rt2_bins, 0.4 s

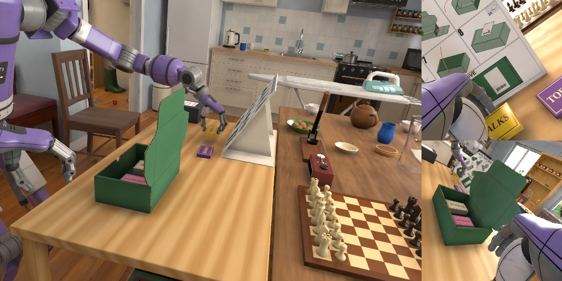R 462 -284 913, 18 20 -96, 64 72 27, 52, tips 15 13 125, 21 80 125, 4 80 125, -13 81 122. L 612 401 831, 1 0 -100, -100 -8 -1, 40, tips 16 -17 124, 21 -73 125, 4 -72 125, -13 -72 121. Base. Camera 879 -705 1230, -22 91 -36, 96 27 11

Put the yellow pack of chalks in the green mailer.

0 128 128 128 128 128 128 117 128 128 128 128 128 128 128 128 128 128 128 128 120 99 168 128 128 92 187 127 128 127 128 128 128 128 128 128 128 128 128 128 128 128
